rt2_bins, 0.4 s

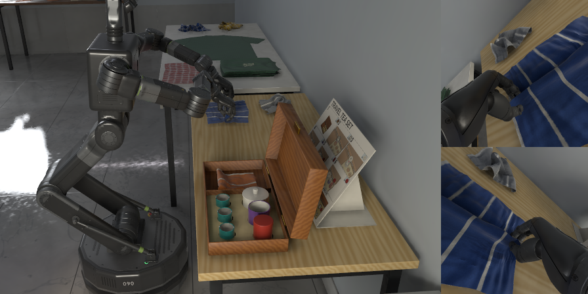R 467 157 15, 1 0 -100, 100 -4 1, 0, tips 20 49 119, 26 58 126, 6 52 124, -10 43 56, -22 42 51. L 477 374 15, 1 0 -100, -100 5 -1, 16, tips 15 -26 125, 24 -56 126, 7 -58 125, -10 -40 66, -21 -39 60. Base. Camera 317 -1826 870, 5 89 -45, 100 -7 -1

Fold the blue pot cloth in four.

0 128 128 129 128 128 128 255 128 129 128 128 128 129 128 127 128 128 128 128 128 128 128 128 128 128 128 128 128 255 129 121 128 128 133 127 128 133 128 128 128 128 128 128 128 128 128 128
